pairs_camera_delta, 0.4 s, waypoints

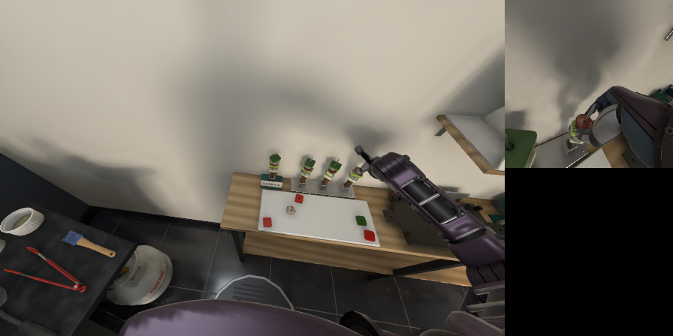R 393 8 624, -16 34 93, 85 -43 30, 13, tips 13 21 104, 13 56 105, 6 37 53, -8 35 47, -18 35 43. Base. Head 8 52. Camera 649, 0 -62 -79

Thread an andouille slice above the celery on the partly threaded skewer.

position x=+0 y=+2 z=+4 rotation rx=+0.1 ry=+0.1 rz=+0.0 grip=-12 thumb thumb_x=+1 thumb_y=+6 thumb_z=-1 index index_x=+0 index_y=-6 index_z=-1 middle middle_x=+0 middle_y=+0 middle_z=+0 ring ring_x=+0 ring_y=-1 ring_z=+1 little little_x=+0 little_y=+0 little_z=+0 | base forward=+0 left=+0 turn_left=+0.0
